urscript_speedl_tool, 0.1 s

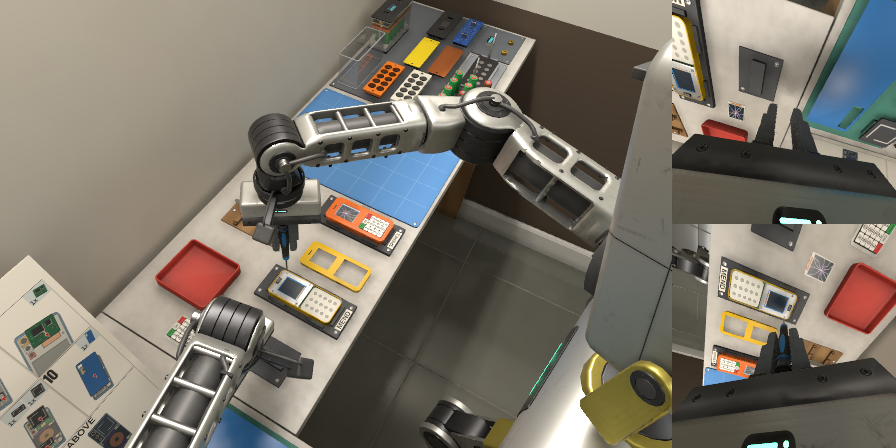R -62 648 462, 0 100 0, -100 0 -7, 16. L -118 698 274, -10 98 18, -47 11 -88, 20. Base. Camera 759, 2 79 61, 100 -3 0

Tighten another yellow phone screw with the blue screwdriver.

speedl(in_tool([0.005, 0.001, 0.000, 0.00, 0.00, -2.16]), a=5) # right
rq_move(255) # right
speedl(in_tool([0.000, 0.000, 0.000, 0.00, 0.00, 0.00]), a=5) # left
rq_move(208) # left
set_base([0.000, 0.000, 0.00])
